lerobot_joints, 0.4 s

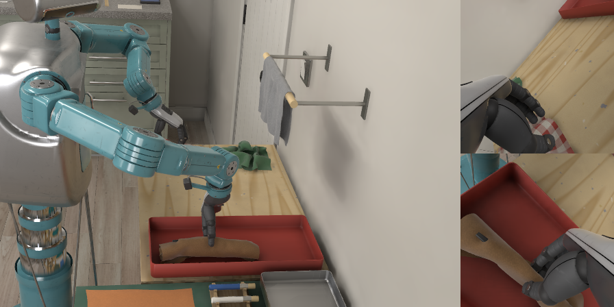R joints 95 48 -113 92 92 -64 -48, 468 -309 50, 0 -54 -84, -1 84 -54, 8, tips 15 34 124, 21 56 126, 4 58 125. L joints 80 50 -101 139 28 -80 88, 387 144 93, 0 0 -100, -99 16 0, 29, tips 15 -25 124, 21 -69 125, 4 -69 125. Torso joints 320. Base. Camera 262 -1662 1019, 15 87 -46, 99 -14 8
{"right_j1.pos": 95.3, "right_j2.pos": 48.4, "right_j3.pos": -112.7, "right_j4.pos": 92.0, "right_j5.pos": 91.7, "right_j6.pos": -63.6, "right_j7.pos": -48.1, "right_grip.pos": 9, "right_thumb_x.pos": 14.9, "right_thumb_y.pos": 33.9, "right_thumb_z.pos": 124.4, "right_index_x.pos": 21.3, "right_index_y.pos": 56.0, "right_index_z.pos": 125.7, "right_middle_x.pos": 4.3, "right_middle_y.pos": 58.1, "right_middle_z.pos": 125.3, "left_j1.pos": 80.3, "left_j2.pos": 49.7, "left_j3.pos": -100.8, "left_j4.pos": 138.8, "left_j5.pos": 28.1, "left_j6.pos": -79.6, "left_j7.pos": 88.0, "left_grip.pos": 30, "left_thumb_x.pos": 14.8, "left_thumb_y.pos": -24.7, "left_thumb_z.pos": 123.8, "left_index_x.pos": 20.8, "left_index_y.pos": -69.0, "left_index_z.pos": 125.2, "left_middle_x.pos": 3.8, "left_middle_y.pos": -68.9, "left_middle_z.pos": 125.3, "t1.pos": 320.3, "forward.pos": 0.0, "left.pos": 0.0, "turn_left.pos": 0.0}

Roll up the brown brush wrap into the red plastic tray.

{"right_j1.pos": 96.4, "right_j2.pos": 48.3, "right_j3.pos": -115.3, "right_j4.pos": 91.2, "right_j5.pos": 92.1, "right_j6.pos": -62.6, "right_j7.pos": -48.9, "right_grip.pos": 6, "right_thumb_x.pos": 15.0, "right_thumb_y.pos": 35.9, "right_thumb_z.pos": 124.0, "right_index_x.pos": 21.1, "right_index_y.pos": 54.7, "right_index_z.pos": 124.5, "right_middle_x.pos": 4.4, "right_middle_y.pos": 57.1, "right_middle_z.pos": 124.6, "left_j1.pos": 80.4, "left_j2.pos": 49.7, "left_j3.pos": -100.7, "left_j4.pos": 138.9, "left_j5.pos": 28.2, "left_j6.pos": -79.7, "left_j7.pos": 88.0, "left_grip.pos": 31, "left_thumb_x.pos": 15.0, "left_thumb_y.pos": -24.6, "left_thumb_z.pos": 123.8, "left_index_x.pos": 20.8, "left_index_y.pos": -69.0, "left_index_z.pos": 125.1, "left_middle_x.pos": 3.8, "left_middle_y.pos": -68.9, "left_middle_z.pos": 125.2, "t1.pos": 319.6, "forward.pos": 0.0, "left.pos": 0.0, "turn_left.pos": 0.0}
